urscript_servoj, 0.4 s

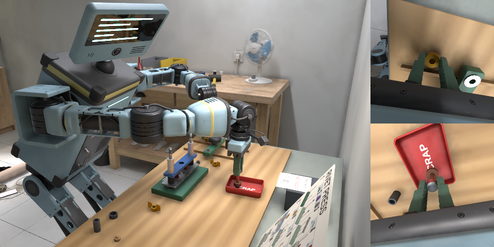R joints 121 3 -91 46 91 -90 53, 649 -45 881, 0 0 -100, -15 -99 0, 19. L joints 123 67 -100 119 -94 82 -47, 445 329 836, 1 1 -100, 99 -16 1, 26. Torso joints 355. Base. Camera 773 -1002 1390, -29 90 -33, 95 31 -1
servoj([2.1180, 0.0439, -1.5847, 0.8087, 1.5888, -1.5678, 0.9198]) # right
rq_move(211) # right
servoj([2.1487, 1.1729, -1.7524, 2.0690, -1.6388, 1.4357, -0.8269]) # left
rq_move(195) # left
set_torso([0.355])
set_base([0.000, 0.000, 0.0000])

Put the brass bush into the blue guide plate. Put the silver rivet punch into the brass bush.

servoj([2.1579, 0.0480, -1.5573, 0.8124, 1.5977, -1.6158, 0.9204]) # right
rq_move(218) # right
servoj([2.2194, 1.1709, -1.6827, 2.0821, -1.5506, 1.5403, -0.8185]) # left
rq_move(255) # left
